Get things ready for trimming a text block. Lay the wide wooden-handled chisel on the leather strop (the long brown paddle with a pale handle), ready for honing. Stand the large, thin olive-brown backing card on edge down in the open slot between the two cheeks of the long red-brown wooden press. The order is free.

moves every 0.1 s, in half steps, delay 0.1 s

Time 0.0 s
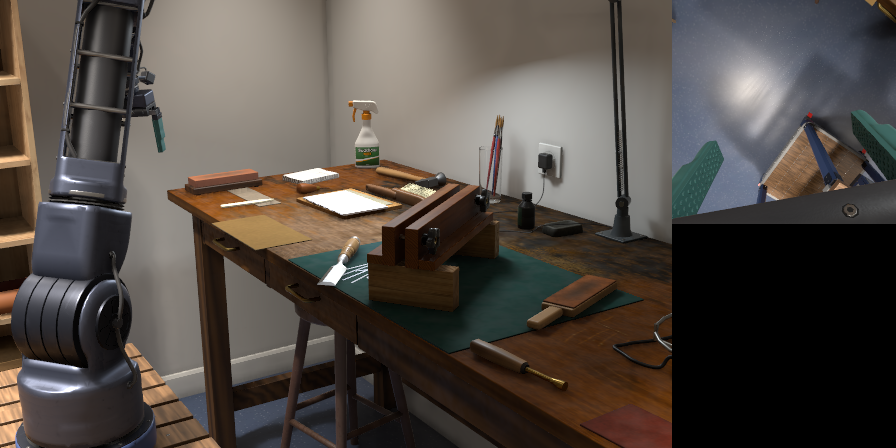C516 R390586714508599512597495477110e419489592

hold
R514506498
R535514495
R566526492505500493500
R593534490511502485500
R604536491521502475500
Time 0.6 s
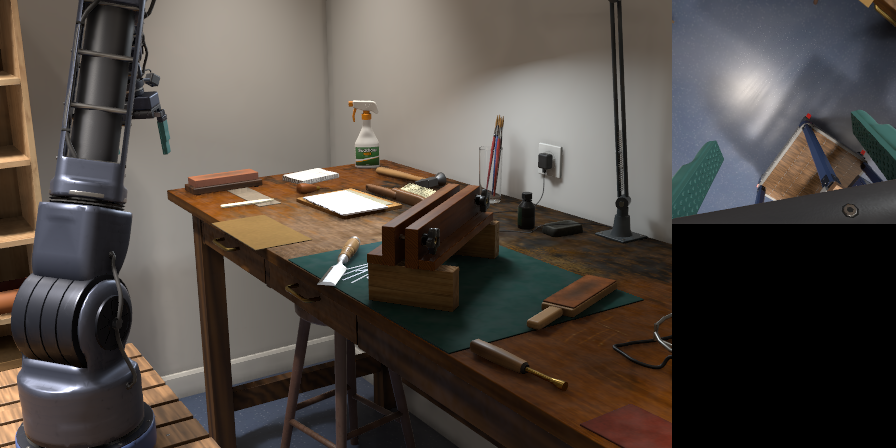C516 R394588713508599513597495477110e420489591

R600530495528502469494
R591526497533504465500
R584522498535504461495
R584522498535506461500
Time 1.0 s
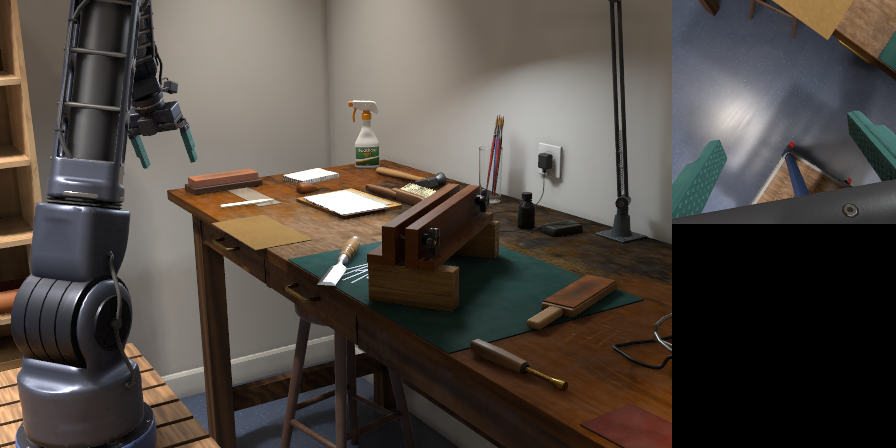C516 R410593712523594525595484474104e419486586

R586522496536506459495
R593522496538506461500
R597524495538506461493
R607528491537506464500
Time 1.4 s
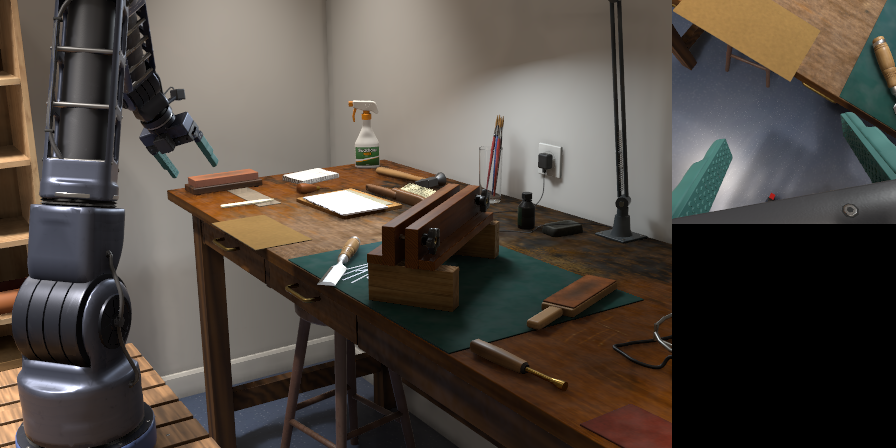C516 R423597712543581541589470467094e414485582

R619532490537506466493
R630538488534504475500
R636544488530502486493
R638550487522498498500
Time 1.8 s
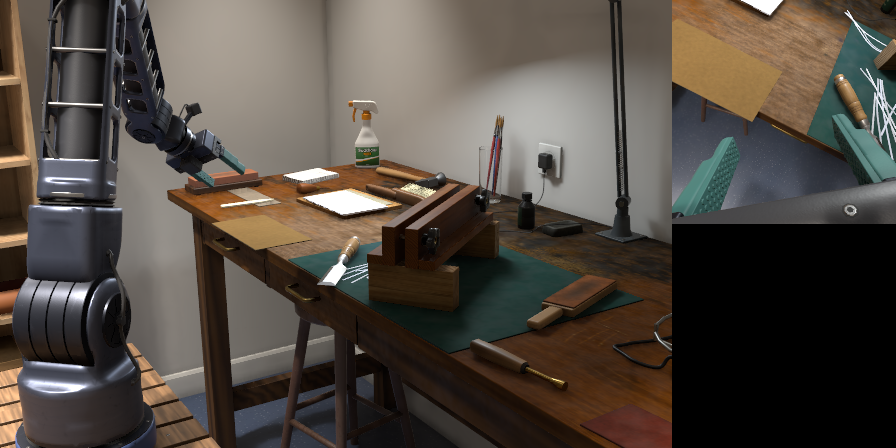C516 R442602710558562553581462457080e414485583

R638554484513494510493
R634558482504490523500
R625560482497484534500
R615560482489482540500
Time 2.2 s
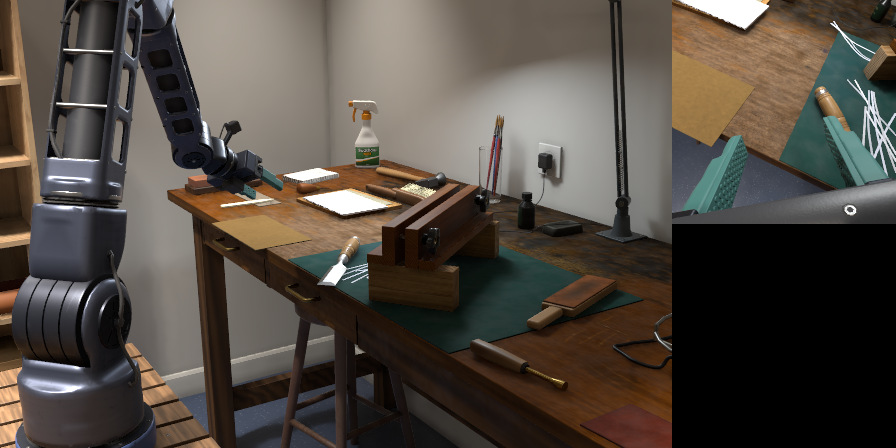C516 R463610708555558560583468455066e420487586

R605556483486478543500
R597554485482476544500
R594554484482476544500
R592552486484480537500
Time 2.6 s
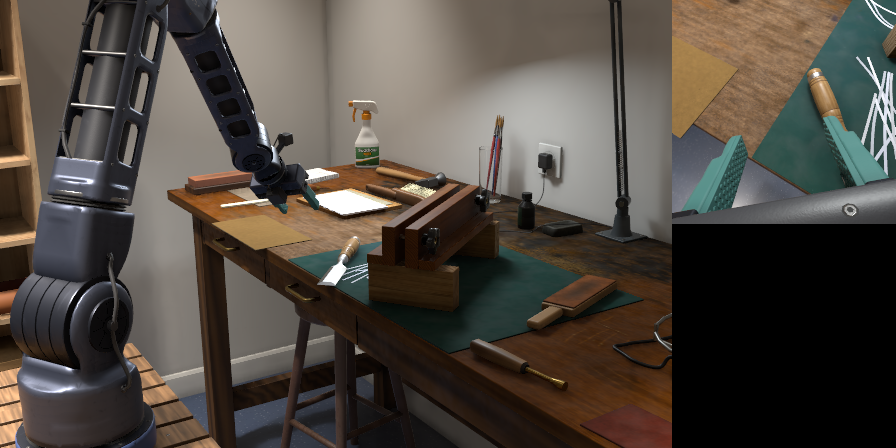C516 R481619706534572561593485466066e431489586

R592550486489484527500
R583546488
R569538489
R545524494
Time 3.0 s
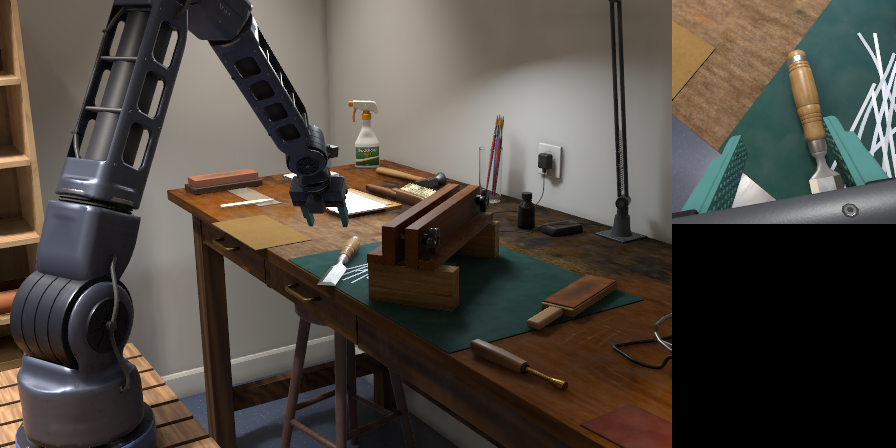C516 R495628704515581557597499476066e439493593

hold
R509504498
hold
hold
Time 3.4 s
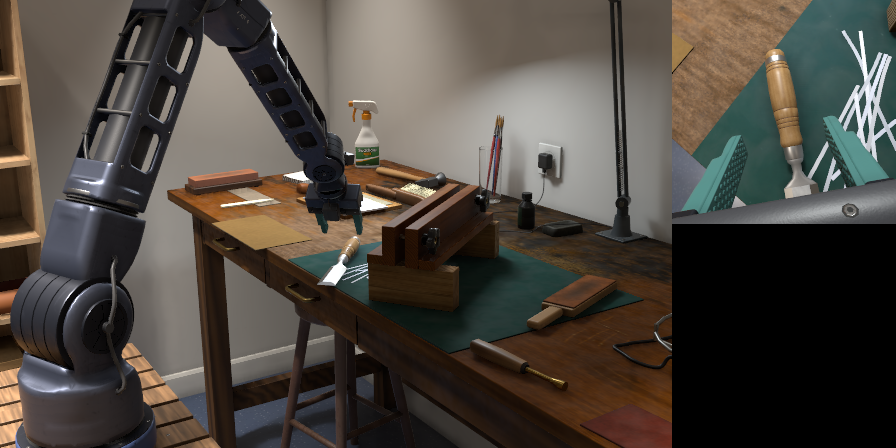C516 R501631703514581557597500477066e445495594

hold
R501514504498500501497
R502532506
R503552510
R503564510
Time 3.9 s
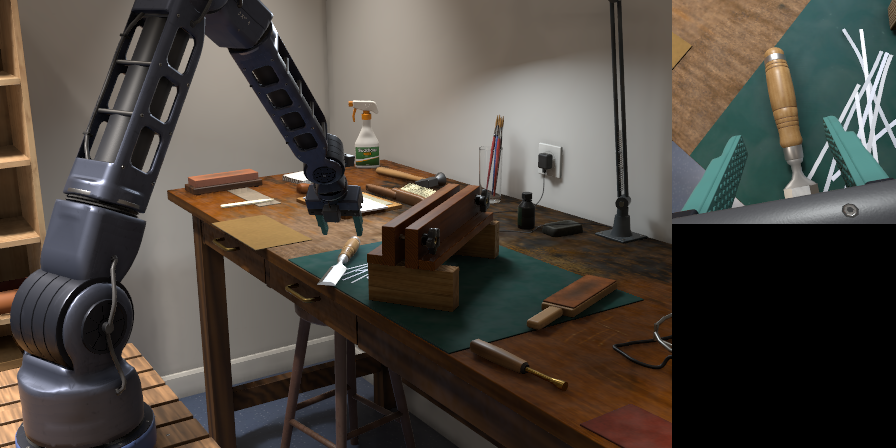C516 R501632703514581557597500477066e446496595

R505560512500500500492
R503554513500500500489
R503542513
R503534513
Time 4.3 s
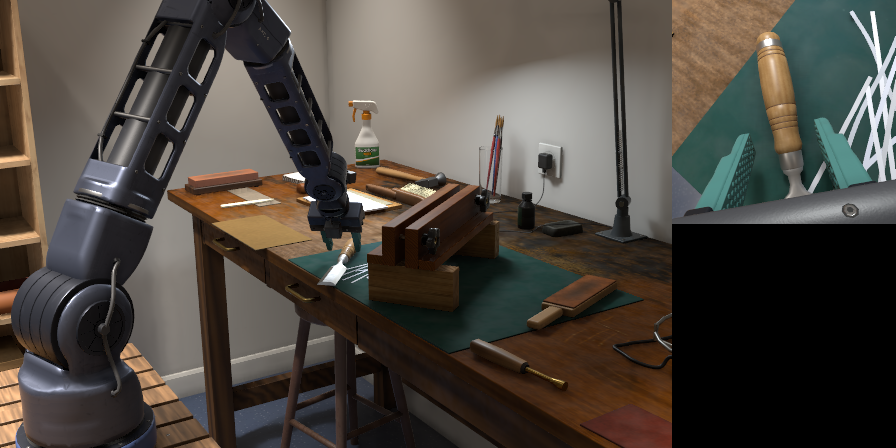C516 R502642705514581557597500477052e455501597

R502522509
hold
hold
R500500500500500500460
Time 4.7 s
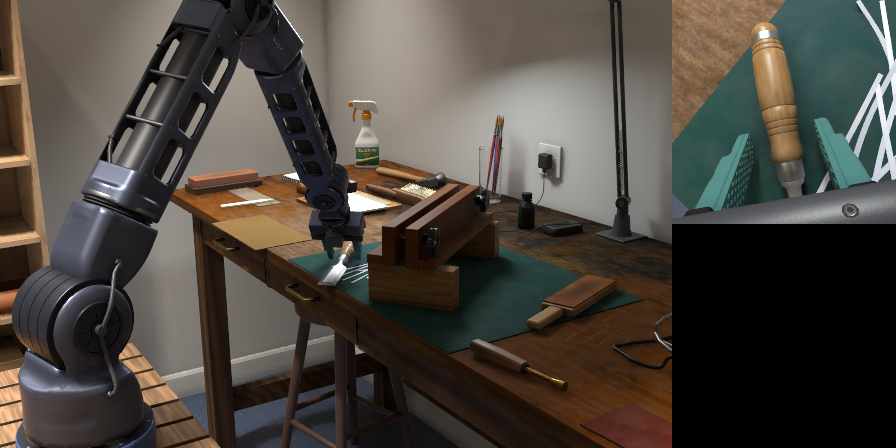C516 R502647707514581557597500477052e461504598

R500498500500500500460
R500498500500500500460
hold
R500500500500500500462
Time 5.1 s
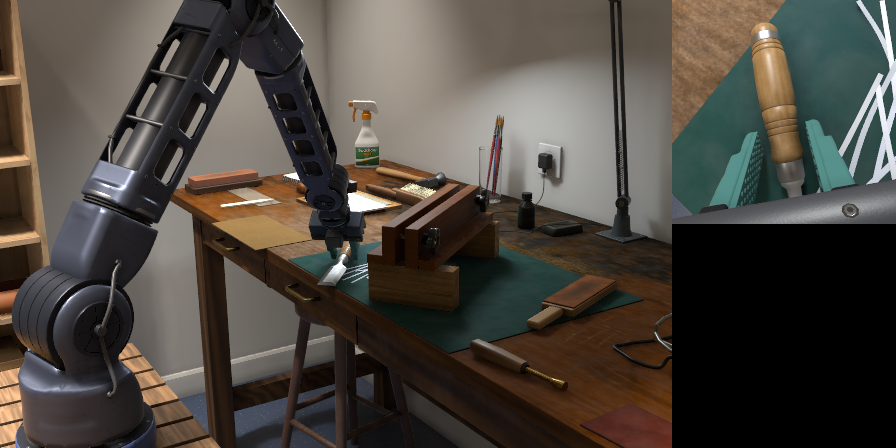C516 R502647707514581557597500477028e461504598

hold
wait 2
R504478499
R509454495e444476502
R518416493
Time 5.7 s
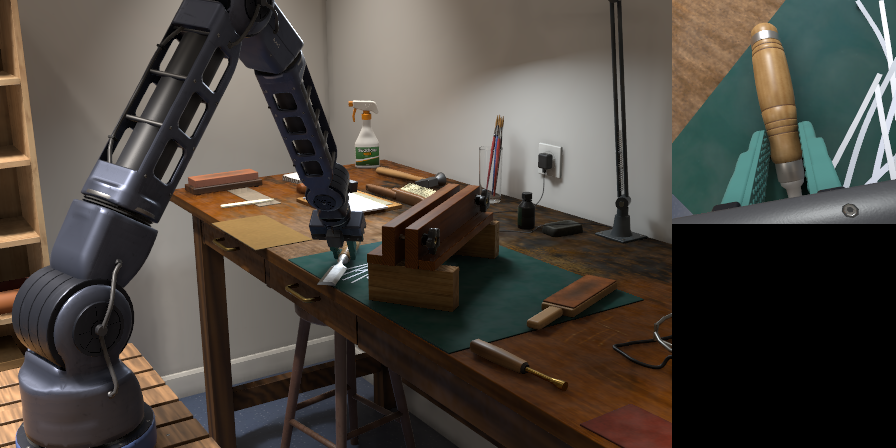C516 R502646706514581557597500477026e460504598

R527388485500502500500
R537370482500504500500
R546364474500506500500
R558366470500508500500
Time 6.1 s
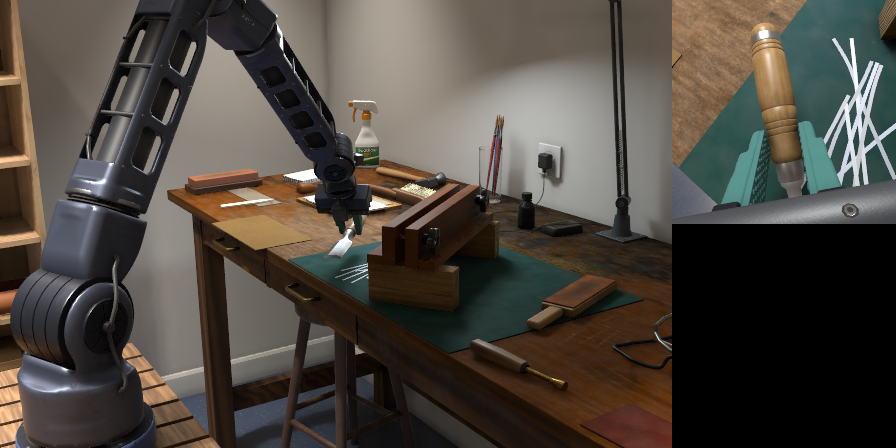C516 R506629704514581556597500476026e446498597

R568370466500512500500
R579380460500514500500
R589388457500514500500
R598402449500514500500
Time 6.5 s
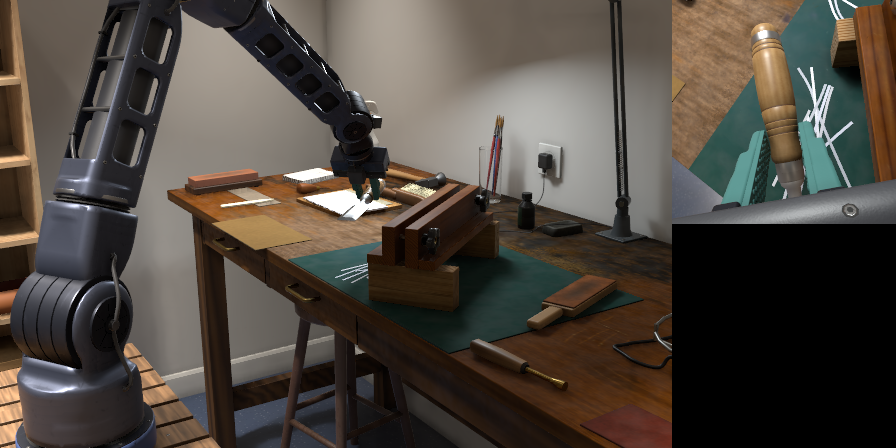C516 R517609699517582555595500470026e436492592

R609414446502514499500
R615428441502514499500
R622444437502514499500
R628460435500514500500
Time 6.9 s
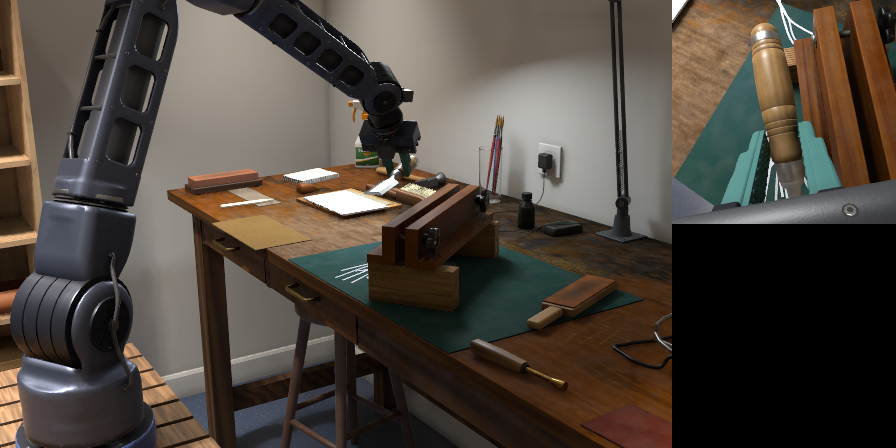C516 R534596691521581554593500463026e436490588

R631474435500514500500
R634488433500514500500
R632500434500514500500
R632514434500514500500
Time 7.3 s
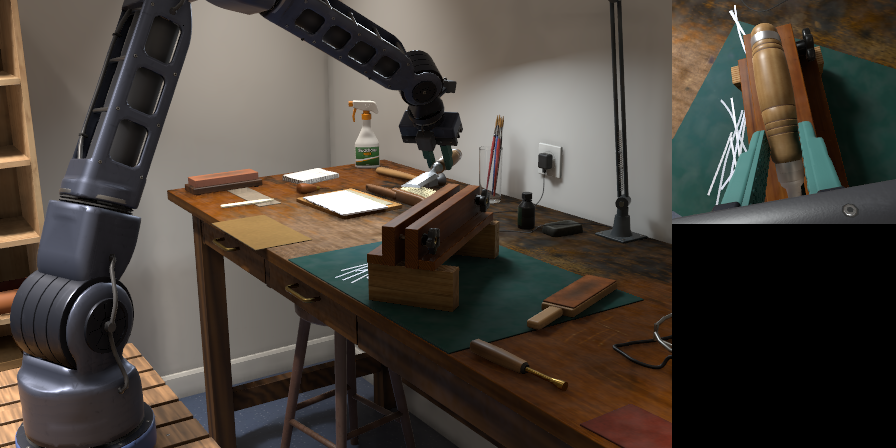C516 R554592681525582552590501456026e442492588

R630524434502516499500
R630534434502516499500
R625542435500514497500
R624552436499514498500
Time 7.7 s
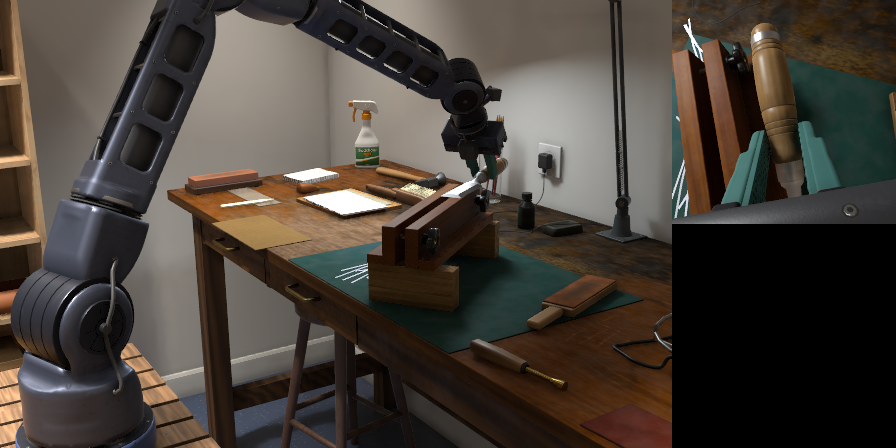C516 R575596670529581550586501449026e453497590

R621560439500514500500
R616568440500514500500
R613576442502514499500
R607584445502514499500
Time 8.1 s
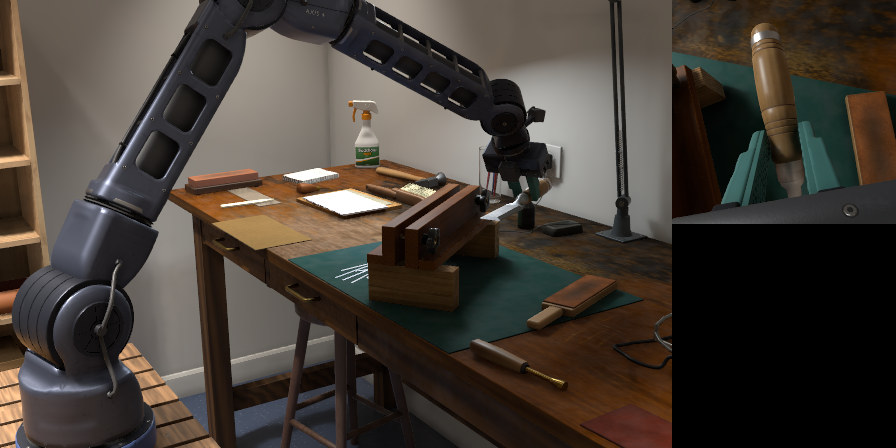C516 R594605661533582548582500443026e466505593

R603592446502514499500e588562502
R596598449500512500500e588566500
R587604454500510500500
R573602463
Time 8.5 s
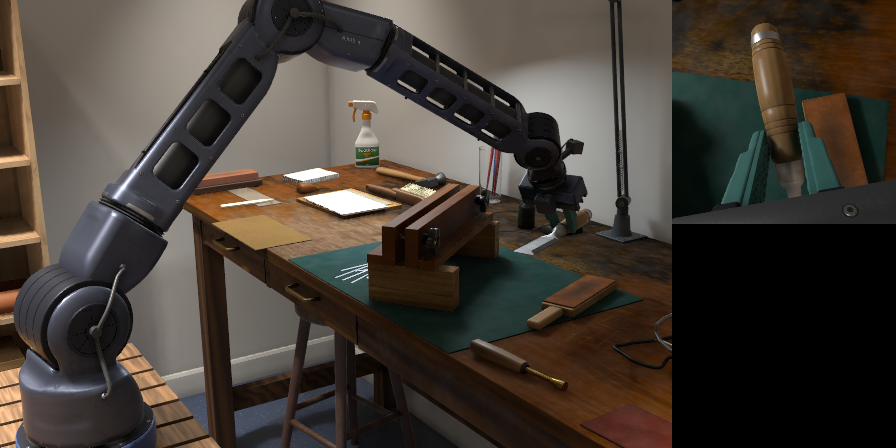C516 R610620652536581545578501437026e480514594

R560594469
R542576478
R527556485
R515534490
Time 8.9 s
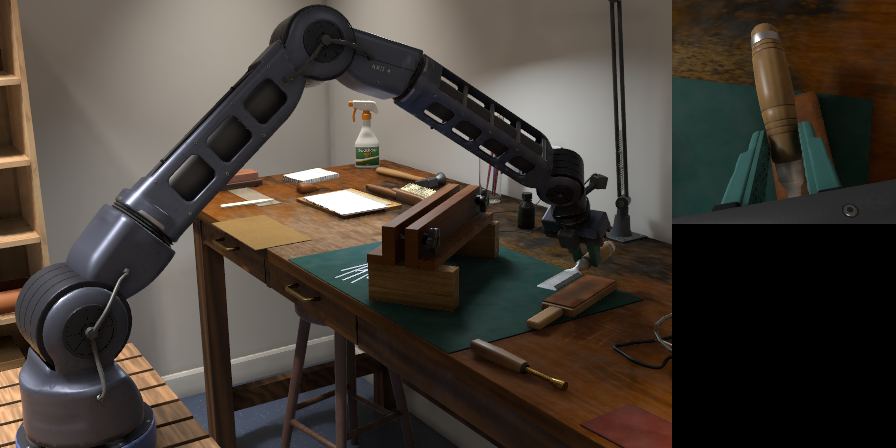C516 R620635648537582544576501435026e492524594

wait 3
R500498500
hold
R500500500
R498504501500500497500
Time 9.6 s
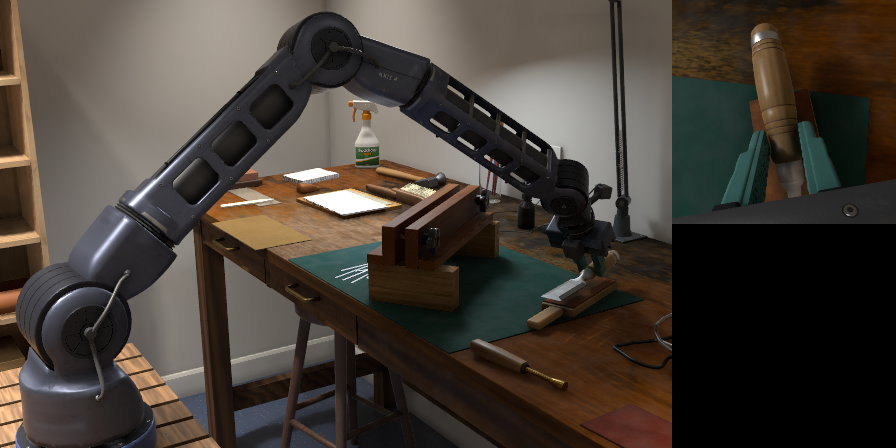C516 R621638647537581544576500435026e494527594

R498506501
R498510501
R498510501
R500510500
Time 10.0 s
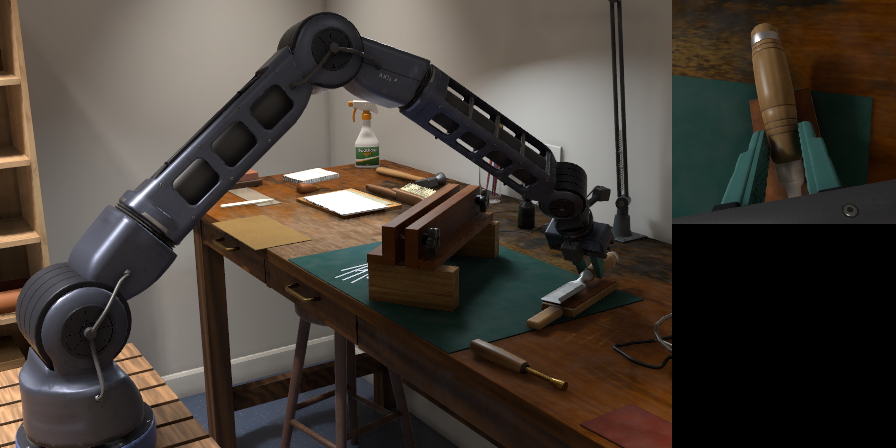C516 R621639647538581544576500435026e495527594

R500510500
R499510498
R499510498
R500510500
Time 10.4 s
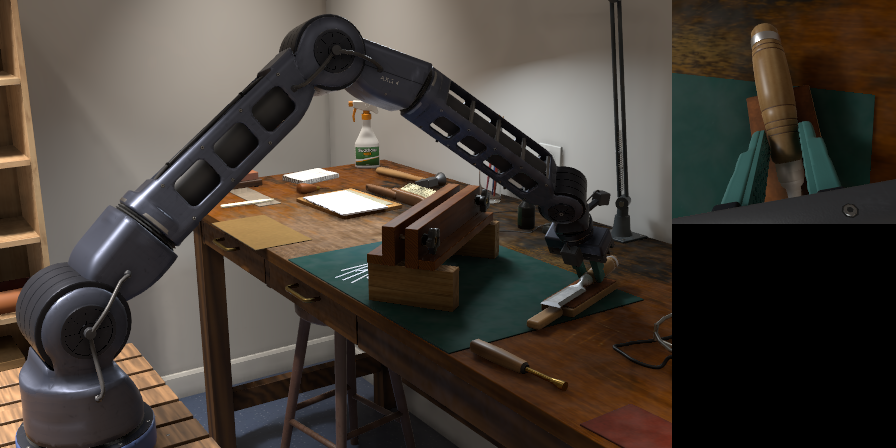C516 R621641647538581544576500435026e495528594

R500508500
R500498500500500500500
hold
hold
